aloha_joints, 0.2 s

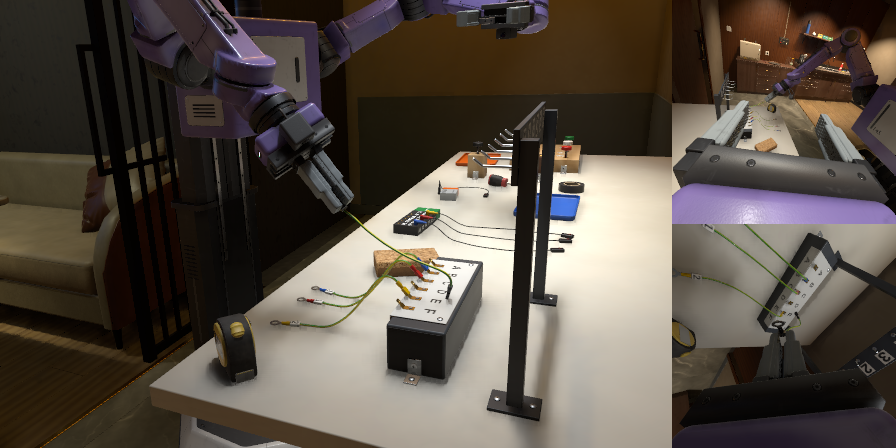R joints 162 37 -19 115 51 -1 -52, 536 -436 183, 65 3 -76, 47 77 44, 9. L joints 127 34 39 73 64 -94 106, 564 94 425, -17 -98 -7, -99 17 2, 94. Torso joints 759. Camera 898 -1021 354, -51 81 -29, 85 52 -4
[2.211, 0.596, 0.687, 1.282, 1.125, -1.638, 1.842, 1.00, 2.832, 0.649, -0.339, 2.013, 0.895, -0.016, -0.914, 0.09, 0.759]

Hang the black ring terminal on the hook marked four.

[2.211, 0.596, 0.687, 1.282, 1.125, -1.637, 1.841, 1.00, 2.732, 0.340, -0.399, 1.893, 1.226, -0.332, -0.348, 0.00, 0.760]
